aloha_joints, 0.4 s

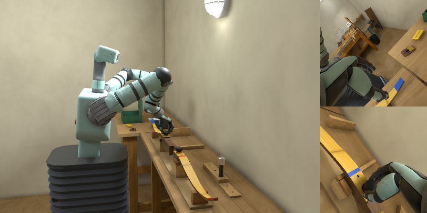R joints 125 29 -106 116 -134 70 -87, 412 57 137, -1 0 -100, 97 23 -1, 27, tips 13 19 104, 18 58 105, 3 59 105. L joints 116 83 -120 78 -119 149 -54, 409 475 218, 1 0 -100, 100 -1 1, 58, tips 13 -4 105, 17 -74 105, 3 -75 106. Torso joints 249. Base. Camera 88 -1505 583, 18 97 -18, 98 -19 -1
[2.022, 1.449, -2.098, 1.356, -2.082, 2.597, -0.940, 0.72, 0.013, -0.004, 0.105, 0.017, -0.074, 0.105, 0.003, -0.075, 0.106, 2.181, 0.501, -1.852, 2.030, -2.341, 1.218, -1.519, 0.33, 0.013, 0.019, 0.104, 0.018, 0.058, 0.105, 0.003, 0.059, 0.105, 0.249, 0.000, 0.000, 0.000]

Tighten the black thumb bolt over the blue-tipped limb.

[2.023, 1.449, -2.097, 1.359, -2.082, 2.598, -0.937, 0.72, 0.013, -0.004, 0.105, 0.017, -0.074, 0.105, 0.003, -0.075, 0.106, 2.234, 0.252, -1.833, 1.728, -2.058, 1.721, -1.181, 0.14, 0.016, 0.046, 0.095, 0.017, 0.042, 0.100, 0.003, 0.050, 0.103, 0.249, 0.000, 0.000, 0.000]
